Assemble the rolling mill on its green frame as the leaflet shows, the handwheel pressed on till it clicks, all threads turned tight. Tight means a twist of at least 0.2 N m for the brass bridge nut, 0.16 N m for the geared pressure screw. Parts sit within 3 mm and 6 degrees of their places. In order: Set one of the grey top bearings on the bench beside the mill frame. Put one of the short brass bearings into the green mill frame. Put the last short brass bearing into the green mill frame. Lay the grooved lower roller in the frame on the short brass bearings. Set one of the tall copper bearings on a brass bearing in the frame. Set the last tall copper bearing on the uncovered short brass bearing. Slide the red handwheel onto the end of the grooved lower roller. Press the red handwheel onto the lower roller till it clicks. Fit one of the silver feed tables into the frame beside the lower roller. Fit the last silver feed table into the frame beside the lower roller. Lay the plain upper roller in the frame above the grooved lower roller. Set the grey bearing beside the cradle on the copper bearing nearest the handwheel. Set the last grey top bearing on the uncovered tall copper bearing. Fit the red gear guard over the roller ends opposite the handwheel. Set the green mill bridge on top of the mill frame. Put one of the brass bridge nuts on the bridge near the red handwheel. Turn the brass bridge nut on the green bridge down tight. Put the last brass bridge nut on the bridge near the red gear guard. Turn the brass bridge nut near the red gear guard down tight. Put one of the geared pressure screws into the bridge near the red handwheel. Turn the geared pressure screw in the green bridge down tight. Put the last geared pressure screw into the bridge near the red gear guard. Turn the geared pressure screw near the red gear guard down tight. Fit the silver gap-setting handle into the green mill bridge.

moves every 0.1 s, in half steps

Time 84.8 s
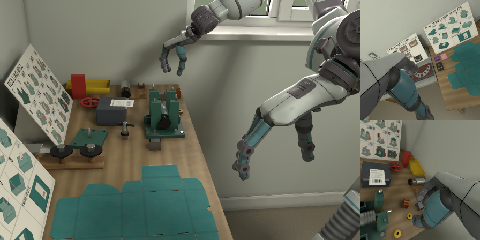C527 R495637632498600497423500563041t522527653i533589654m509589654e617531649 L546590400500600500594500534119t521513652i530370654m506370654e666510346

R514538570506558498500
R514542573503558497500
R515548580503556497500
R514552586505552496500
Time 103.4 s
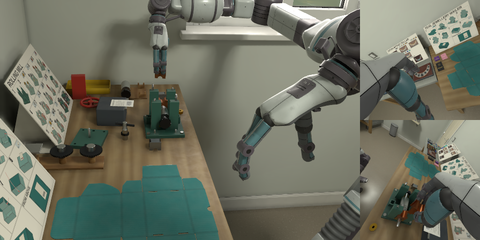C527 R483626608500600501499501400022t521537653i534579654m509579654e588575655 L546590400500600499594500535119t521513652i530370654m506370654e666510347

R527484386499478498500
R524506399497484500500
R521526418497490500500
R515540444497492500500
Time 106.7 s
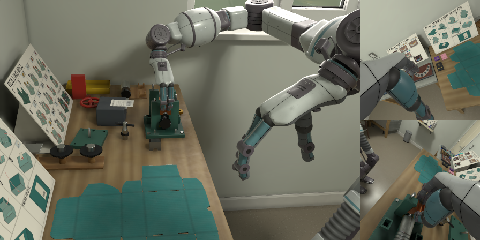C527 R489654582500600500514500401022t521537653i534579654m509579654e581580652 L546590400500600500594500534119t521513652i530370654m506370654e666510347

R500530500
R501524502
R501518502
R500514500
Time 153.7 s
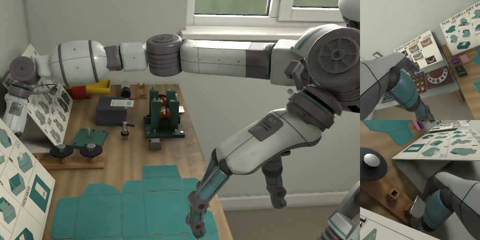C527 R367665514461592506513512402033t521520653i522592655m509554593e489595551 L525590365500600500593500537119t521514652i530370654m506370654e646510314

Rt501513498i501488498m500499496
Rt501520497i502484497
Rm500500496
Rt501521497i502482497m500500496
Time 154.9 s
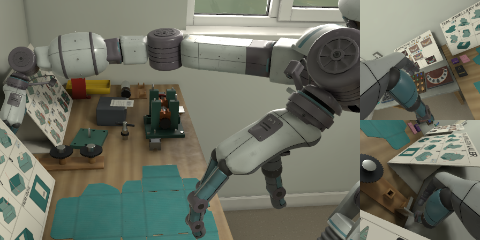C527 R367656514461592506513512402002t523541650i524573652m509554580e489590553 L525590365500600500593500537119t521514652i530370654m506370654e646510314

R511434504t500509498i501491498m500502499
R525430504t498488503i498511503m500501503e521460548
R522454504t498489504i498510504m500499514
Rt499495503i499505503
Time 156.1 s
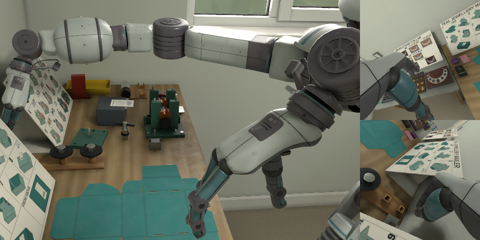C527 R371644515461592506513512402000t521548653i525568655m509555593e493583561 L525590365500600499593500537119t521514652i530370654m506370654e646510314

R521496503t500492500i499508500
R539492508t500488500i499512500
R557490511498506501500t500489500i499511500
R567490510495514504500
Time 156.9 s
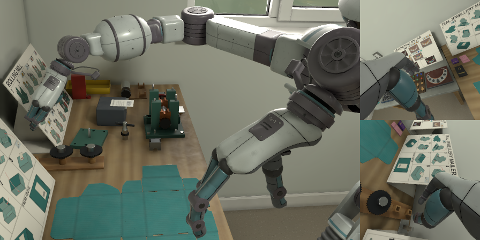C527 R393642517453587515477504403014t521534653i523583655m509555593e515580592 L525590365500600500593500537119t521514652i530370654m506370654e646510314

R533502498492540518500
R526502496493536517500
R523502496495536518500
R526502499496536517500
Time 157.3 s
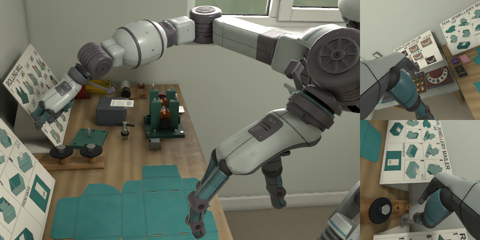C527 R399642517447581525451495413015t521534653i523583655m509555593e523581600 L525590365500600500593500537119t521514652i530370654m506370654e646510314

R527502498499536517500
R527502498500538518500
R533502495502542520500
R544502496504546523500e488508489
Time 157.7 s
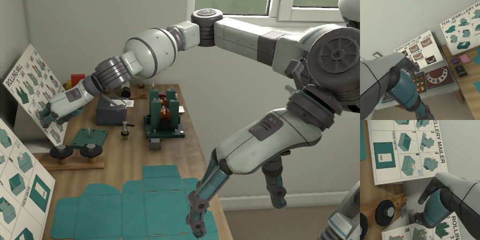C527 R406642517447574541428486432015t521534653i523583655m509555593e525583601 L525590365500600499593500537119t521514652i530370654m506370654e646510314

R547502496504542520500
R543500497505530514500
R528502499505518506500
R511502501504508502500
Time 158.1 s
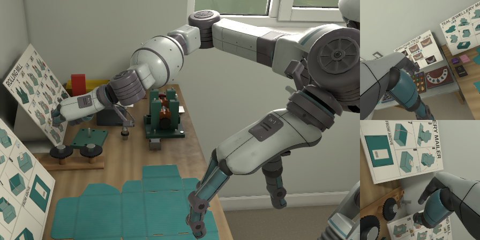C527 R414642517449568552418480446015t521534653i523583655m509555593e523585600 L525590365500600500593500537119t521514652i530370654m506370654e646510314

hold
hold
hold
hold
Rt500499500i500501500
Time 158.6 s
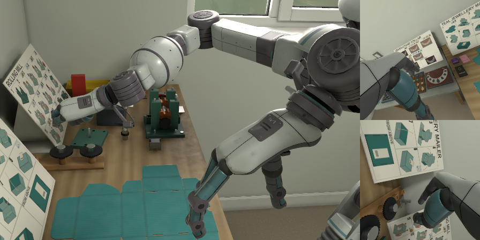C527 R414642517449568553418481446015t521534653i523583655m509555593e522585599 L525590365500600499593500537119t521514652i530370654m506370654e646510314

Rt500493501i500510502m499500508
Rt500477502i501525502m498506529
Rt500467501i505532501m498536553
Rt501466499i509533497m502562549
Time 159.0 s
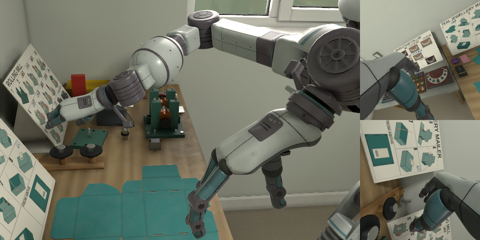C527 R414642517449568553418481446068t521506656i528613657m509574640e522585599 L525590365500600499593500537119t521514652i530370654m506370654e646510314

Rt500475496i507521496m502563527
Rt500486497i505511497m501537507
Rm500518500
hold
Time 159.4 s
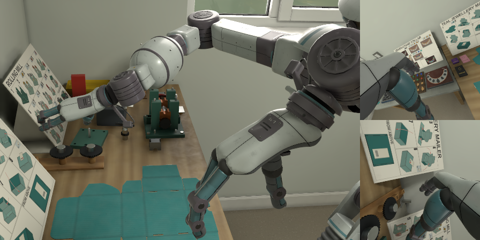C527 R414642517449568553418481446119t521487652i534629654m509628655e522585599 L525590365500600500593500537119t521514652i530370654m506370654e646510314

Rt500504501i500496501m500498499
R494502500t500508501i500492501m500492500
R487504501t500511501i500490501m500489500
R483504502t500511500i500490500m500489500
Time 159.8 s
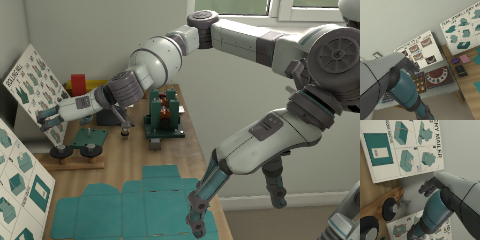C527 R412642517449568553418481446102t522497653i534619655m509619654e522585598 L525590365500600499593500537119t521514652i530370654m506370654e646510314

R480506502t500510500i500490500m500490500
R477506501t500510500i500490500m500490500
R474506501t500511500i500490500m500490500
R472506501t500511500i500490500m500489500
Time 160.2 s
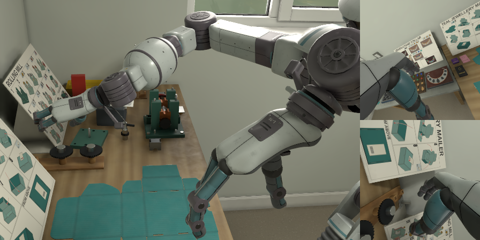C527 R407643517449568553418481446075t521510653i533606655m509606654e520585597 L525590365500600499593500537119t521514652i530370654m506370654e646510315

R470508499t500511500i500490500m500489500
R469508501t500510500i500489500m500489500
R470508502t500509500i500489500m500489500
R470506502t500509500i500489500m500489500
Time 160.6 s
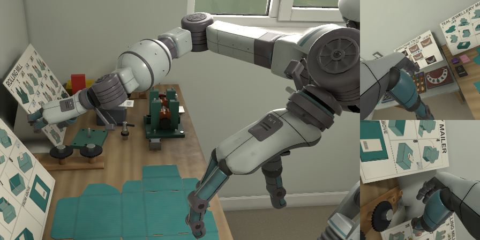C527 R400645518450568553418481446048t521522653i534592655m509591655e517586594 L525590365500600499593500537119t521514652i530370654m506370654e646510315

R469506501t500509500i500494500m500490500e485496486
R469508501t500509500i500494500m500495500e485494486
R470508499t500499500m500499500
R472508501t500505499i500493499m500496499
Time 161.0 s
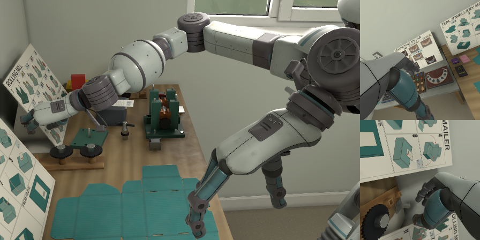C527 R393647518449568553418481446035t521529653i534584655m509584655e513585591 L525590365500600499593500537119t521514652i530370654m506370654e646511314

R470510502t500502500i500498500m500499500
R470510502t500502500i500498500m500499500
R470510502t501508499i500497499m500496499
R473512502t500501500i500501500m500501500
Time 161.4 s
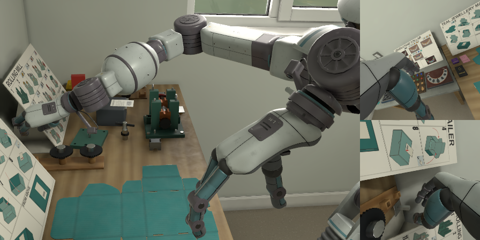C527 R386649519449568553418481446024t522535653i534580654m509580654e510586587 L525590365500600499593500537119t521514652i530370654m506370654e646511314

R473514502m500501500
R471514504
R473514502
R473514502
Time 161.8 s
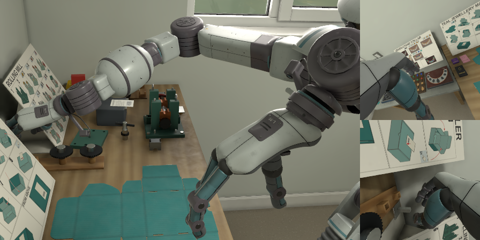C527 R380652519449568553418481446029t522533653i534583655m509582654e508588584 L525590365500600499593500537119t521514652i530370654m506370654e646511314

R474514504
R474516504
R476518503
R477518504e488502484
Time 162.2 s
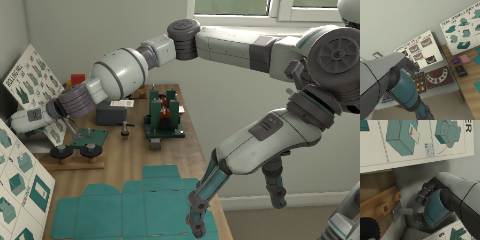C527 R375656520449568553418481446029t522533653i534583655m509582654e505590581 L525590365500600499593500537119t521514652i530370654m506370654e646511314

R481516503e490500485
R484514503
R487516503
R491508502
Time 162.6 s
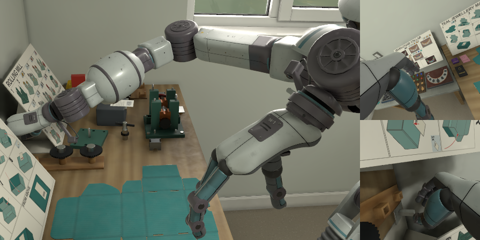C527 R371659521449568553418481446029t522533653i534583655m509582654e503590578 L525590365500600499593500537119t521514652i530370654m506370654e646510314

hold
hold
R498508504
R494518508500500503500
R489526512
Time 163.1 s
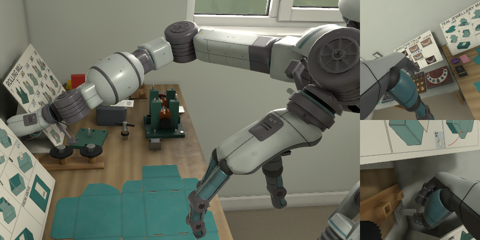C527 R371661522449568553418480446029t522533653i534583655m509582654e503591578 L525590365500600500593500537119t521514652i530370654m506370654e646510314

R486528512500500503500
R485528513
R486524512500500503500
R488518513
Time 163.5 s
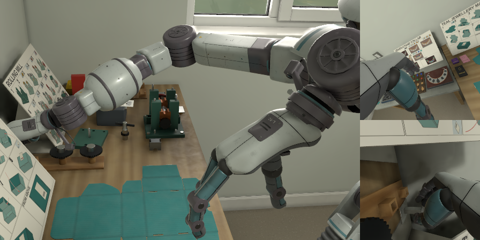C527 R367667524448567553418479446029t522533653i534583655m509582654e503595576 L525590365500600499593500537119t521514652i530370654m506370654e646510314

R489518515498500501500
R489512512
R492510507
R497506503
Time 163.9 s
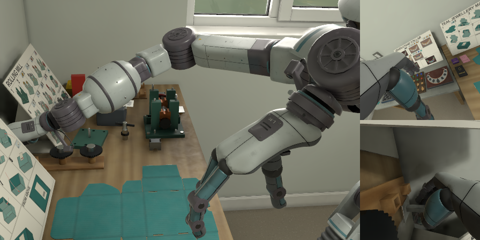C527 R365670527447567552418478446029t522533653i534583655m509582654e502596575 L525590365500600499593500537119t521514652i530370654m506370654e646510314

hold
hold
Rt500501500i500498500m500499500
Rt500505500i500494500m500496500
hold
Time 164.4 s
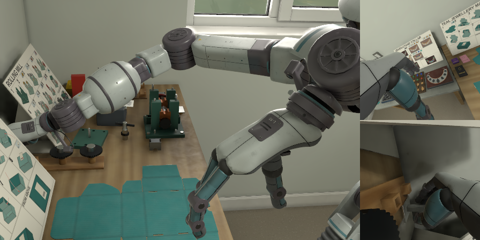C527 R365670527447567552419478446025t522535653i534580655m509581654e502596575 L525590365500600499593500537119t521514652i530370654m506370654e646510314

Rt500504500i500494499m500496500
Rt500504500i500494499m500496500
Ri500495500m500496500
Rt499501500i500501500m500496500
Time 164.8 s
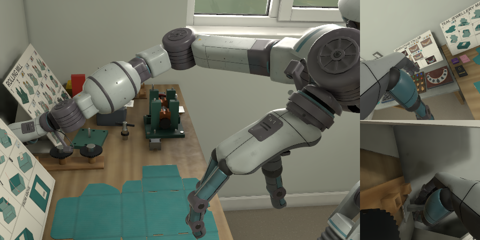C527 R365670527447567552419478446015t522539653i534574655m509576654e502596575 L525590365500600500593500537119t521514652i530370654m506370654e646510314

Rt500499500m500496500
Rm500496500
Rt500499500m500499500
Rt501512497i499495499m500496498
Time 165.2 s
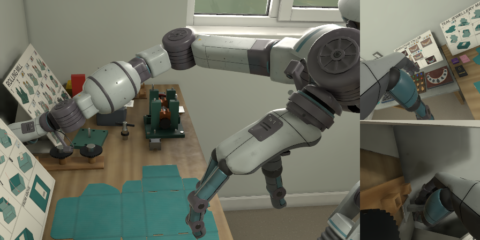C527 R365670527447567552419478446015t522538653i534575654m509572654e502596575 L525590365500600500593500537119t521514652i530370654m506370654e646510314

Rt502524492i498489497m499491495
Rt503532488i498485495m499486493
hold
Rm499486493
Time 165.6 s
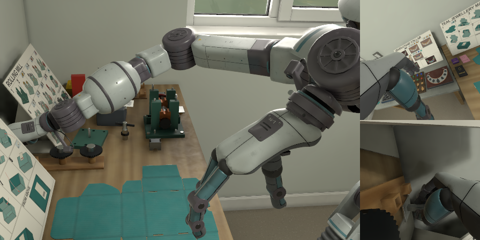C527 R365670527448567552418478446009t522543653i534573654m509572654e502596575 L525590365500600499593500537119t521514652i530370654m506370654e646510314

hold
hold
R501492502
R501482502e501486504
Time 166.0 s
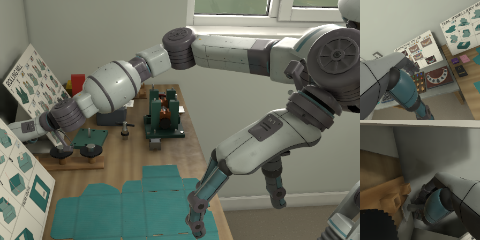C527 R365669527448567552418478446003t521546652i534573654m508567652e502596576 L525590365500600500593500537119t521514652i530370654m506370654e646510314

R503472500e502482506
R507466499t506524490i496482493m500495498e506484510
R514462498e509482516
R521458497
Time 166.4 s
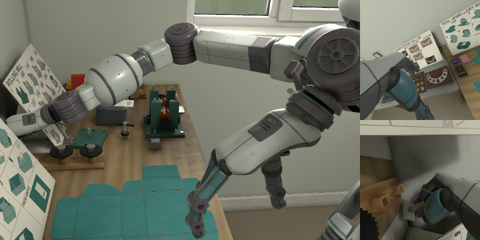C527 R368662527447567552419478446000t518549651i534573654m508563650e504592578 L525590365500600500593500537119t521514652i530370654m506370654e646510314

R530456492
R540454491t508524491i496481493m500495499
R550454488
R557454490
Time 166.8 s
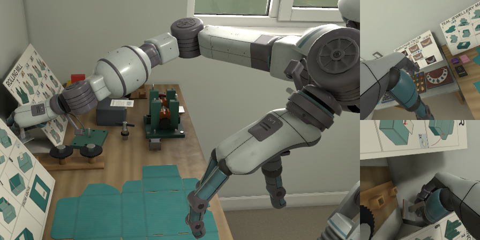C527 R377652525447567552419478446000t519549651i533573655m509563651e508589585 L525590365500600500593500537119t521514652i530370654m506370654e646510314

R562456491t509524490i497480492m499495498
R564458494e530482535
R567462500e534484536
R568464504e536486538
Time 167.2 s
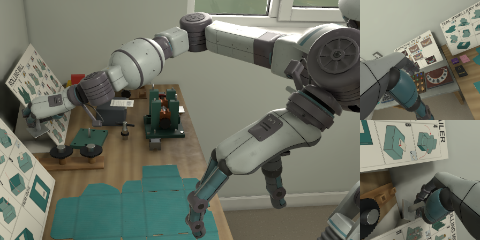C527 R391643524447567552419477446000t519549651i534573654m508563651e515586593 L525590365500600500593500537119t521514652i530370654m506370654e646510314

R568466507500502497500e536488535
R569468509498504494500e537494534
R565462510488510486500t509525489i495479491m500496498e535486531
R563474514480516477500e527484524
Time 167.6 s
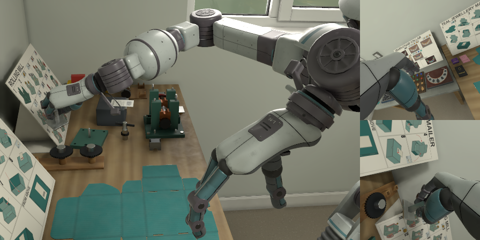C527 R406637526454573550415480451000t519549651i533573655m508563651e524583600 L525590365500600500593500537119t521514652i530370654m506370654e646510314

R550472512476518473500 Le500504500
R540472510475520471500e515490511
R532474509475520471500t511525490e508492506
R530488513475520471500
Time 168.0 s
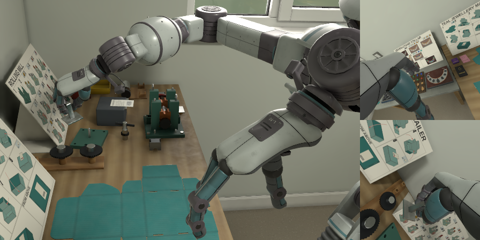C527 R416633528477589540406491467000t519549651i533573655m508563651e528581603 L525590365500600500593500537119t521514652i530370654m506370654e646510314

R522482513475520474500
R521480511473520473500
R519484513475520471500
R516486512473520473500t511525489m500497499
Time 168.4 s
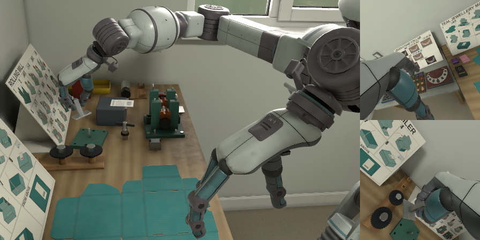C527 R422630530500597523402505481000t519549651i533573655m508563651e529579604 L525590365500600499593500537119t521514652i530370654m506370654e646510314

R516488512475520474500
R515488514475520474500
R515490514475520474500
R516492515473520473500t512525489i497477490
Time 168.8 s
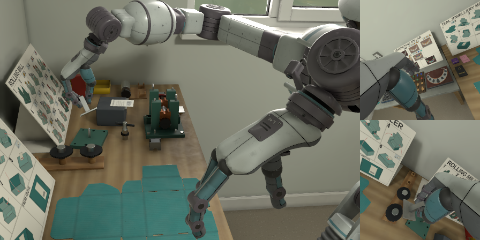C527 R426628532521598502403522493000t519549651i533573655m509563652e530579605 L525590365500600500593500537119t521514652i530370654m506370654e646510314

R513490515472520474500
R513492515473518476500
R515494517473518476500
R515494517475520474500
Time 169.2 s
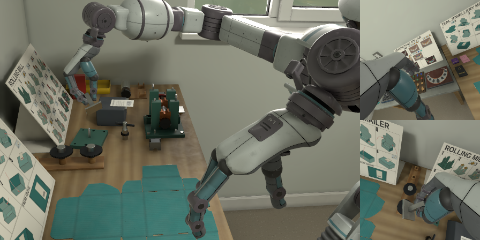C527 R430627534538590478408539501000t519549651i534573655m509563652e532580606 L525590365500600500593500537119t521514652i530370654m506370654e646510314

R515494517475520474500
R515496517473518476500
R516496518473518476500
R517496520473520476500
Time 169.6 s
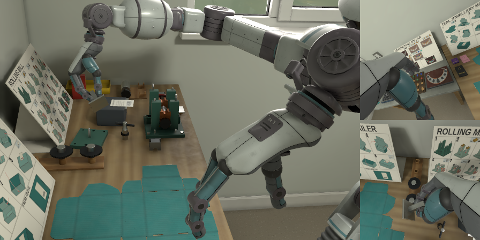C527 R434625537549575455417556504000t519549651i534573655m509563652e534581608 L525590365500600500593500537119t521514652i530370654m506370654e646510314

R519496518472520477500t513525489i495477489m499497499
R519496518470518475500
R520496520472518474500
R521496518473520476500
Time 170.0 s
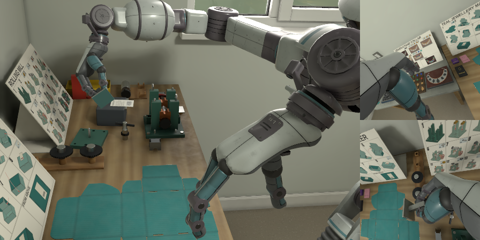C527 R439624540553554434429571501000t520549651i532574654m508563652e538582611 L525590365500600500593500537119t521514652i530370654m506370654e646510314

R524498519472520477500i497475489m500499499
R526496520472520477500
R528496523472518477500
R532494525472518477500
